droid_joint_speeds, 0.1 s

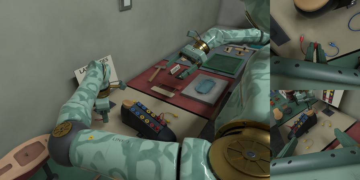R joints 50 87 -37 135 -82 43 -35, 440 -205 190, 40 75 -53, 88 -48 -2, 110. L joints 92 22 -80 80 -139 114 -110, 577 104 58, 0 0 -100, -77 64 0, 9. Torso joints 230. Base. Camera 127 432 549, 55 -63 -55, -77 -64 -3

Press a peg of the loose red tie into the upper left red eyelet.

[0.00, 0.01, 0.00, 0.00, 0.01, 0.00, -0.01, 0.00, 0.01, 0.26, 0.11, 0.96, -0.08, 0.34, 0.99, 1.00, 0.000, 0.000, 0.000, 0.00]
